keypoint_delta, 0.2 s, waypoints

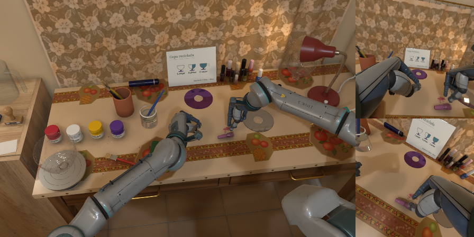R 179 844 683, -20 92 -32, -17 29 94, 0, tips 15 38 122, 16 64 122, 7 36 87, -9 31 78, -18 32 70. L 52 779 646, 63 62 47, 42 24 -87, 0, tips 16 -41 123, 17 -52 120, 6 -36 84, -8 -29 72, -17 -31 64. Camera 1654, -1 76 65, 100 2 0

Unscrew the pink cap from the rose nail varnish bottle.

R516514512475481477474487484t500500500i500495500m500499499r500500498l501501500 L539510503481521496484518496t500493498i500503499m500502497r500500498l501500501
